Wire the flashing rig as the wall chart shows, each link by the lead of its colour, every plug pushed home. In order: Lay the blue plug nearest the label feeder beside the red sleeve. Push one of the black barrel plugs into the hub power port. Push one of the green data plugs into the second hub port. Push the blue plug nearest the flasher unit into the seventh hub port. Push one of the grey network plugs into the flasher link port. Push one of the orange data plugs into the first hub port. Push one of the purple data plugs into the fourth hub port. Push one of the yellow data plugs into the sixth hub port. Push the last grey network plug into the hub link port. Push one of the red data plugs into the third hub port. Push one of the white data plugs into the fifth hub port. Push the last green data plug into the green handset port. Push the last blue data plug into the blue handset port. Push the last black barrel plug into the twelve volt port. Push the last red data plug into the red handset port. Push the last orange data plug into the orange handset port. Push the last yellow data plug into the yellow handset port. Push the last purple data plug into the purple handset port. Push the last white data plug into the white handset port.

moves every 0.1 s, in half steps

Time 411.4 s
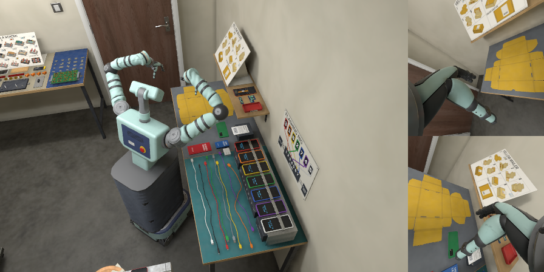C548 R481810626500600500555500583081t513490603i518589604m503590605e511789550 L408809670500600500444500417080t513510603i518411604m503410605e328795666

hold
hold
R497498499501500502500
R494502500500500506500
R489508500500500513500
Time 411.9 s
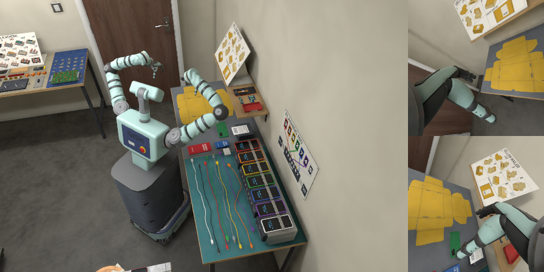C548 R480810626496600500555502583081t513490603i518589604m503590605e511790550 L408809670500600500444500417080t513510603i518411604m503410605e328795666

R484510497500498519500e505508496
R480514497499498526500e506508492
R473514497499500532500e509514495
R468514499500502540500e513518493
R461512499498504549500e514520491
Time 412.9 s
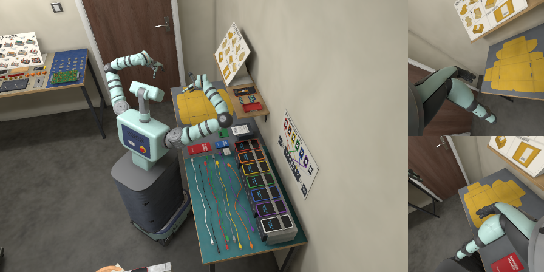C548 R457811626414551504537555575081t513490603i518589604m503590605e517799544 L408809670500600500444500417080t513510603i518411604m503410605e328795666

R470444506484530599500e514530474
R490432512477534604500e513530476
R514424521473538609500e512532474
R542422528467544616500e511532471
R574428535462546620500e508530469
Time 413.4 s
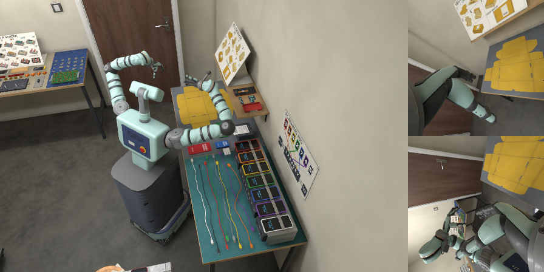C548 R461789633417460539483584551081t513490603i518589604m503590605e520807536 L408809670500600500444500417080t513510603i518411604m503410605e328795666

R603442540458548625500e506526468
R629468539453550629500
R646498535451552630500
R658532526449552631500
R662568512447554631500
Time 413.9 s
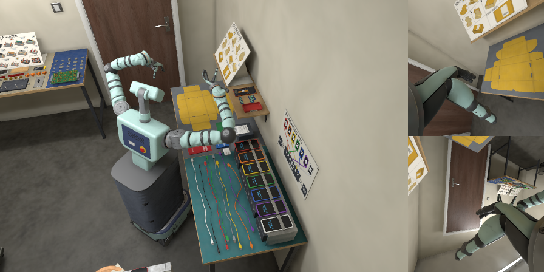C548 R504788644521447582420539545081t513490603i518589604m503590605e521813527 L408809670500600500444500417080t513510603i518411604m503410605e328795666

R653600494448556627500
R640620471449560618500e494506464
R627626444448566604500e490498467
R612622415445568585500e487492462
R598606387442566563500e482484462
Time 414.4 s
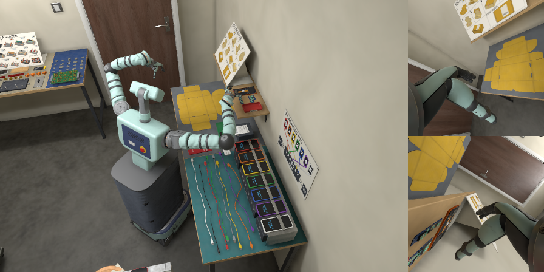C548 R542824629577537552446497584081t513490603i518589604m503590605e518814516 L408809670500600500444500417080t513510603i518411604m503410605e328795666

R583582364436560542500e480482461
R565556349434548528500
R545532346433534520500
R527514348436520517500
R515514352438510518500
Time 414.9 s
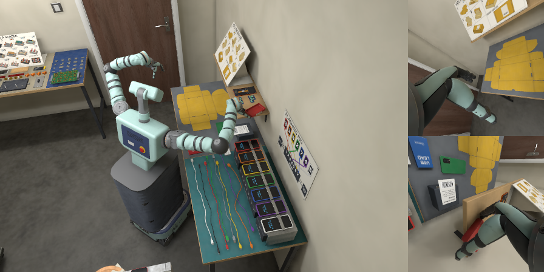C548 R554834587574567495472537589081t513490603i508596600m500591605e510807503 L407809670500600500444500417080t513510603i518411604m503410605e328795666

R509516363441502519500i511493504m502499500
R506518373443494520500i513489506e484498478
R504520380447488519500i515486507m502496501e487502481
R493494398459486517500i503497502m502499501
R481482416469486515500i498502499
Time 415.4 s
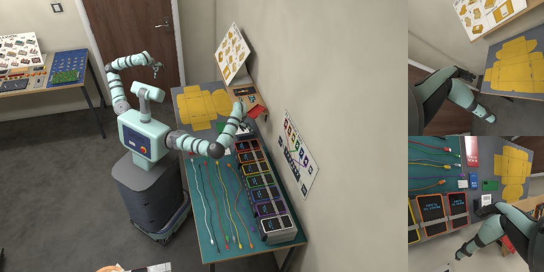C548 R553835556562574473456561566081t513489603i520586605m503590605e502805494 L410809670499600500444500417080t513510603i518411604m503410605e329795667

R476478432477488513500
R479482446481488511500e493502492
R488488460486488509500
R496492470490492508500
R497494480493496505500
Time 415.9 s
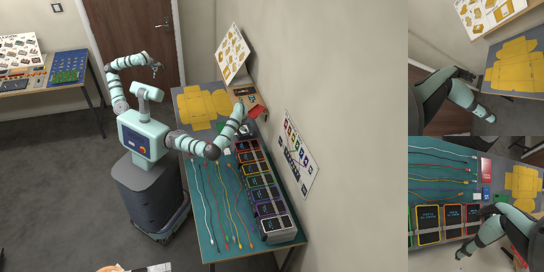C548 R549832544558575470444564553081t513490603i518589604m503590605e499804491 L408809670500600500444500417080t513510603i518411604m503410605e328795667

hold
R494496496
R495496498500500500500
hold
hold
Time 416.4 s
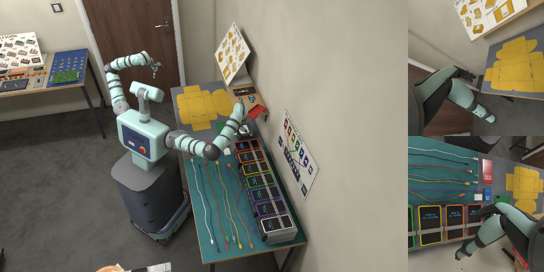C548 R549832543558575469444564552081t513490603i518589604m503590605e498804490 L408809670500600500444500417080t513510603i518411604m503410605e328795667

hold
hold
R496494499
hold
hold
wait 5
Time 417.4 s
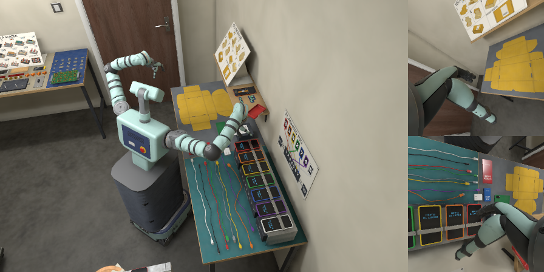C548 R549832543558575469444564552081t513490603i518589604m503590605e498804490 L408809670500600500444500417080t513510603i518411604m503410605e328795667

R509504501
R525512504
R544522510
R559532511
R564536513
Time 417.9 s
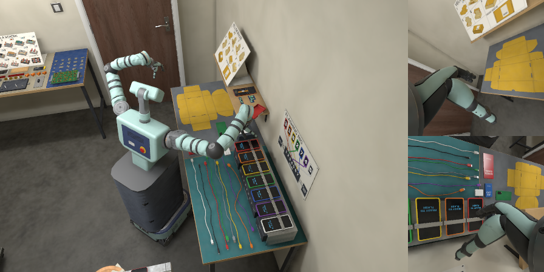C548 R558837545558576469444564552081t513490603i518589604m503590606e503806495 L408809670500600500444500417080t513510603i518411604m503410605e328795667

R564534513
R564532513
R563534511
R563534511
R564534513
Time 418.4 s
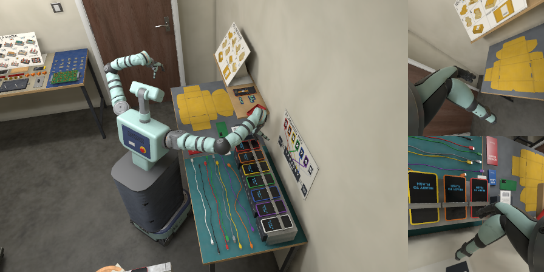C548 R577848548557576469443564552081t513490603i518589604m504590606e512810506 L408809670500600500444500417080t513510603i518411604m503410605e328795667

R563534516
R560532515
R548524508
R532514506
R514504504
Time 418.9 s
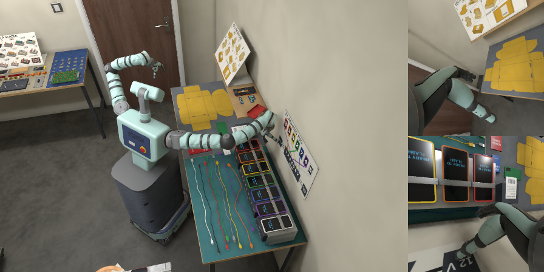C548 R592856551557576469443564552081t513490603i518589604m503590606e520817519 L409809670500600500444500417080t513510603i518411604m503410605e328795666

hold
hold
hold
hold
hold
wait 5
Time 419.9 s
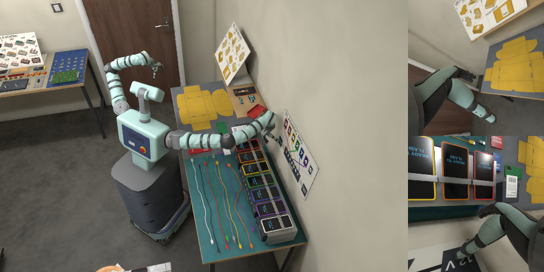C548 R593857552558575469444564552081t513490603i518589604m503590606e520817520 L408809670500600500444500417080t513510603i518411604m503410605e328795666

hold
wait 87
R489490500504500501500
R481480500509500501500
R470468500513502502500
R458456502520502503500
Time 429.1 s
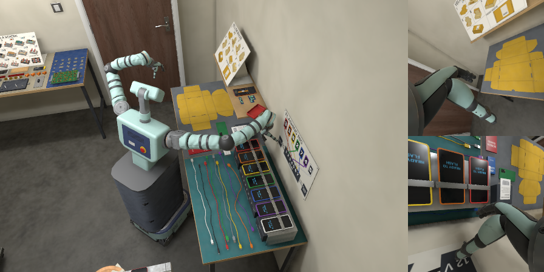C548 R588852552557578475444559558081t513490603i518589604m503590606e518815515 L409809670500600500444500417080t513510603i518411604m503410605e328795666

R449446505525502506500
R445438507531504508500
R447436512532504508500
R450434522534504507500
R458434532535504509500
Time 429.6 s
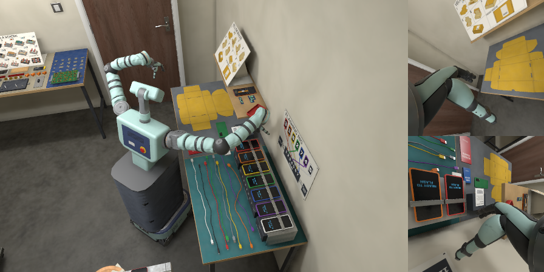C548 R575836557552585497444537574081t513489603i518589604m503590606e511809504 L408809670500600500444500417080t513510603i518411604m503410605e328795667

R465434540532502508500
R472442546530502506500
R478450550528502507500
R483464555523502505500
R489476559518502504500
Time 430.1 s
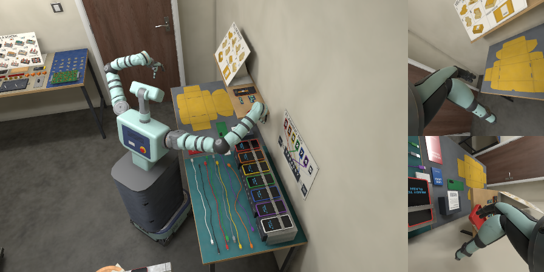C548 R569824572548586518444514582081t513489603i518589604m504590606e511808504 L408809670500600500444500417080t513510603i518411604m503410605e328795667

R494488561516502503500
R498498565513502502500
R499500564511502500500e518504534
R499500564511500500500e517502534
R499498556511500500500
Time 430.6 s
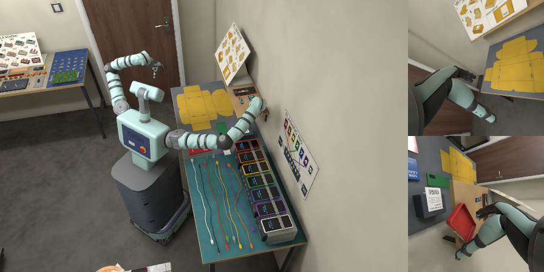C548 R569824590546585527445503583081t513489603i518589604m504590606e515810512 L408809670500600500444500417080t513510603i518411604m503410605e328795666

R497500546509500501500
R497500533
R499498520504500499500
R499496509
R496496501
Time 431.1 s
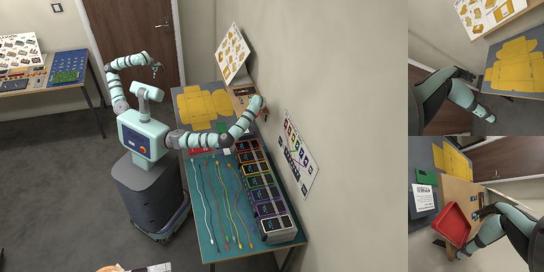C548 R569824597546584530445500584081t513489603i518589604m504590606e517811517 L408809670500600500444500417080t513510603i518411604m503410605e328795666

hold
hold
hold
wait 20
R497506499
R497516497500496500500
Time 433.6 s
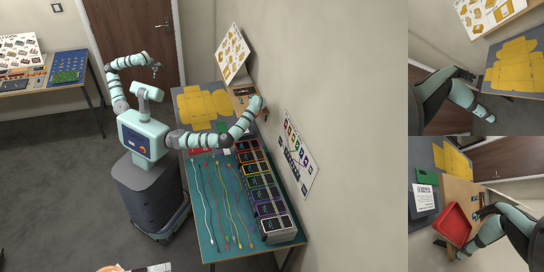C548 R569826597546584530445500583081t513489603i518589604m504590606e517811516 L408809670500600500444500417080t513510603i518411604m503410605e328795666

R497524497500494500500
R497530497500494500500
R497528497500494500500
R497520499
R496514499
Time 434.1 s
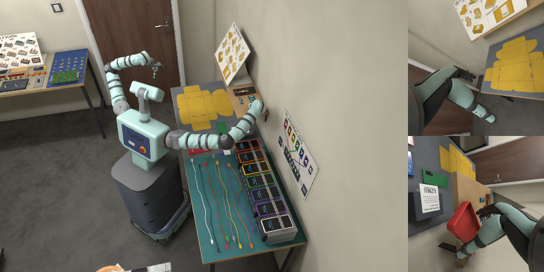C548 R569833597544584532441500581081t513489603i518589604m504590606e517812515 L408809670500600500444500417080t513510603i518411604m503410605e328795666

R496508499
hold
hold
Rt500507501i500493501m500497499
Rt500512501i500487501m500491499
Rt500514501i500486501m500488500
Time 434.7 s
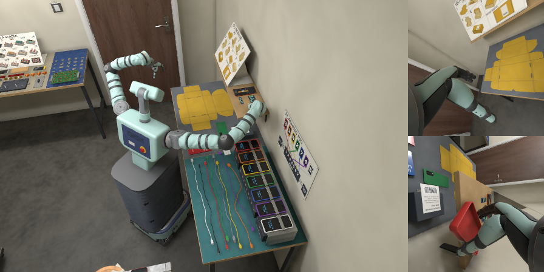C548 R569835597544584532441500581076t513496604i518582605m504586605e517812514 L408809670500600500444500417080t513510603i518411604m503410605e328795666

Rt500505500i500493500m500488500
Ri500498501m500500501
Rt500508501i500496501
Rt500513501i500493501m500501500
Ri500492501m500498500
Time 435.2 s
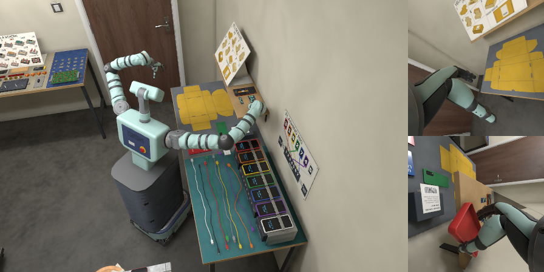C548 R569834597544584532441500581067t513500604i518579605m503582605e517812514 L408809670500600500444500417080t513510603i518411604m503410605e328795666

Ri499490501m500496500
Ri499490500
hold
Rt500511501
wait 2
R496496501500504500500
R493496505500508500500
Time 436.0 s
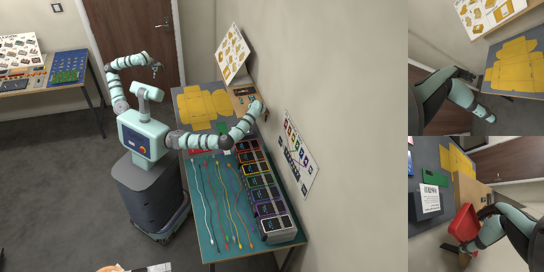C548 R569835597545584531443500582067t513500605i518578605m503580605e517812514 L408809670500600500444500417080t513510603i518411604m503410605e328795666

R491496510500512500500
R488496515500516500500
R486496515500520500500
R487496517500522500500
R487496517500522500500
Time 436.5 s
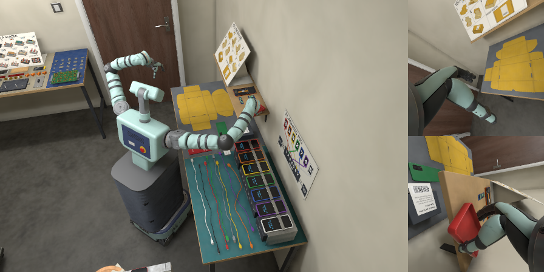C548 R567835601549584523458500591067t513500605i518578605m503580605e516811513 L408809670500600500444500417080t513510603i518411604m503410605e328795666

R485496518500522500500
R485496518502522499500
R487496517502522499500
R489496517500522500500
R488496515500520500500
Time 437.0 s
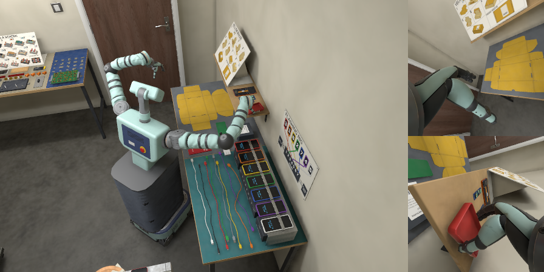C548 R564834606553584512479500598067t513500605i518578605m503580605e517811514 L408809670500600500444500417080t513510603i518411604m503410605e328795666

R489496510500514500500
R492498507499508498500t500509501i500493501m500498500
Rt500503500i500498500m500499500
R497496499t500499500i500501500m500501500
Rt500499500i500501500m500502500
Rt500498500i500502500m500502500
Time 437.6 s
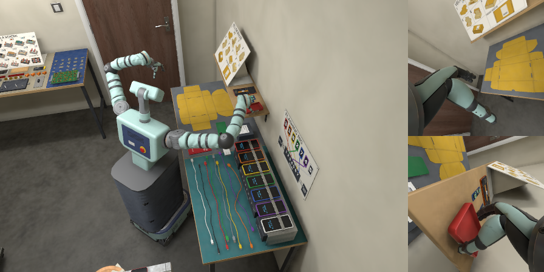C548 R563835608554584509484500599071t513497604i518580605m503582605e517811516 L408809670500600500444500417080t513510603i518411604m503410605e328795666

Rt500498500i500502500m500503500
Rt500495500i500506500m500506500
Ri500507500m500504500
hold
Rt500499500i500501500
R497494499
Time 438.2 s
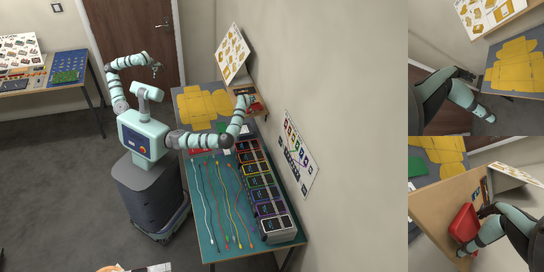C548 R563835607554584509484500599081t513492604i518588605m503587605e517811516 L408809670500600500444500417080t513510603i518411604m503410605e328795666

R497486499
R497476499
R497464499
R497456499
R496460499
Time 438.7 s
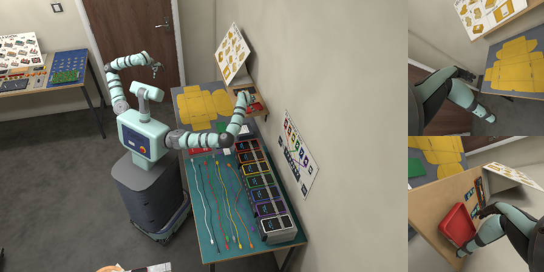C548 R563828607554584509484500599081t513492604i518587605m503587605e517810517 L408809670500600500444500417080t513510603i518411604m503410605e328795666

R496470499
R497482499
hold
hold
R499496490
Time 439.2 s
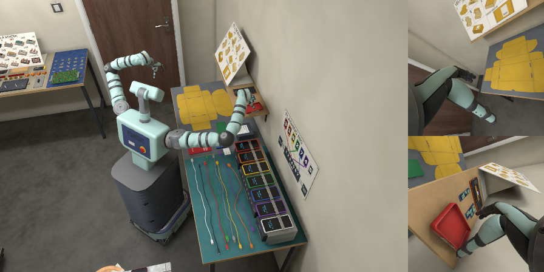C548 R563824607554584509484500599081t513492604i518587605m503587605e518810518 L408809670500600500444500417080t513510603i518411604m503410605e328795666

R500496477499502503500t500499500m500501500
R503496461497502503500
R506496445497500503500t500499500i500501500m500502500
R509494429497500503500t500499500
R512496419495502504500t500499500i500501500
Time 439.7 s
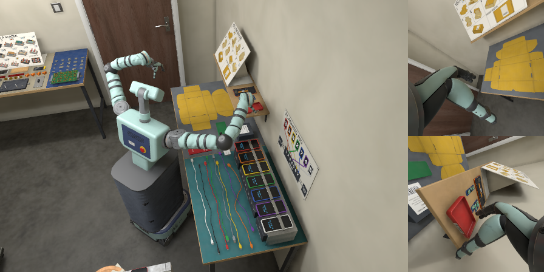C548 R565824595552585507485502599081t512491604i518587605m503588606e514809510 L408809670500600500444500417080t513510603i518411604m503410605e328795666

R511496418493502505500
R513498419492502507500t500499500i500502500m500501500
R517506422491504510500
R519516427487506511500
R526528436482506515500
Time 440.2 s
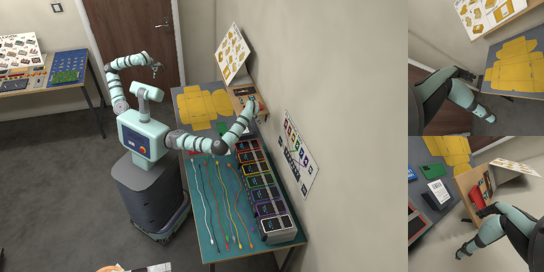C548 R570826573546589498487509599081t512490603i518587605m503589606e508807501 L408809670500600500444500417080t513510603i518411604m503410605e328795667

R531538444479506518500
R533548454477508519500
R532554465475508519500
R530558477477508519500
R529562487478508516500
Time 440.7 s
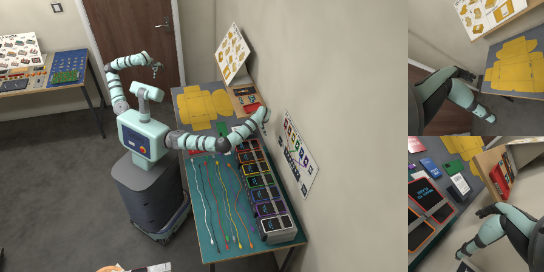C548 R579841560527593477490527596081t512490603i518587605m503589606e514810508 L408809670500600500444500417080t513510603i518411604m503410605e328795667

R527566497479506514500e528520554
R525566504481506513500
R521558505485504512500
R517550505488504508500
R512532504491504505500
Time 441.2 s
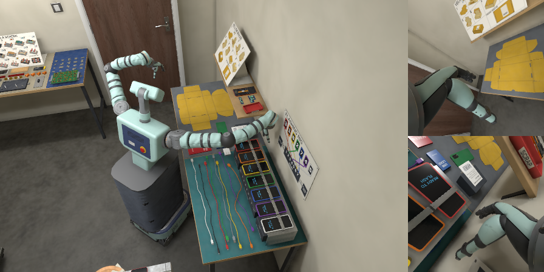C548 R585859560513591462490540591081t512490603i518587605m503589606e521817523 L409809670500600500444500417080t513510603i518411604m503410605e328795666

R507518502493502505500
hold
hold
R496496499
hold
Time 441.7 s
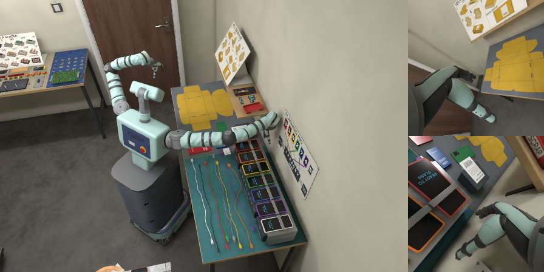C548 R587861560511590459490542590081t512490603i518587605m503589606e522818527 L408809670500600500444500417080t513510603i518411604m503410605e328795666

R497500499
R497518499
R497538499
R497554499
R496564501
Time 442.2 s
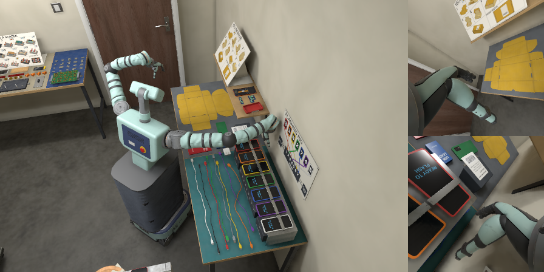C548 R587870560511590458490543590081t512490603i518587605m503589606e522821525 L408809670500600500444500417080t513510603i518411604m503410605e328795666

R496568501500500500500
R496568499498502501500
R498564501496502501500
R498558501494502502500e508524527
R496548501494500502500
